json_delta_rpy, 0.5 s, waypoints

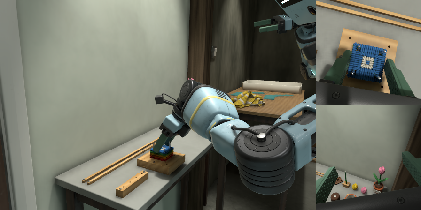R 387 -320 480, 94 29 -17, 33 -90 30, 110. L 579 271 65, 51 -3 -86, -4 -100 0, 57. Camera 234 955 362, 46 -86 -21, -88 -47 1

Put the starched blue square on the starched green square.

{"right": {"position": {"x": 0.1, "y": 0.0, "z": 0.0}}, "left": {"position": {"x": 0.0, "y": 0.0, "z": -1.0}, "rotation": {"roll": 0.1, "pitch": -0.1, "yaw": 0.0}, "grip": 0.65}}
